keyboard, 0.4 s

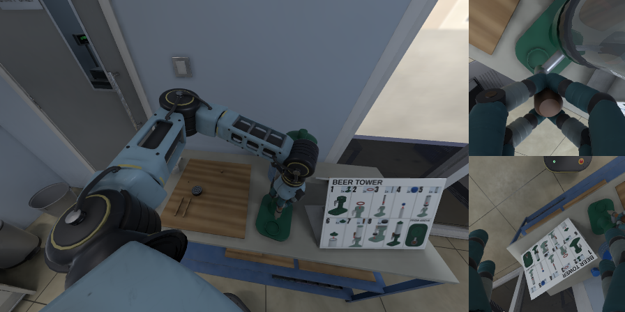R 349 94 23, 0 100 0, -75 0 66, 112, tips 19 -66 131, 19 66 131, -19 66 131, -19 -66 131. L 164 462 289, 6 99 14, 91 -11 40, 0, tips 19 5 129, 19 -5 130, -19 -5 130, -19 5 130. Base. Head 41 42. Camera 707, 0 68 74, 100 0 0

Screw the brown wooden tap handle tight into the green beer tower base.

L> f1 s1 k2 q39 l6 z18 thumb -1 17 6 index 0 -27 11 middle 0 -27 11 ring 0 26 11
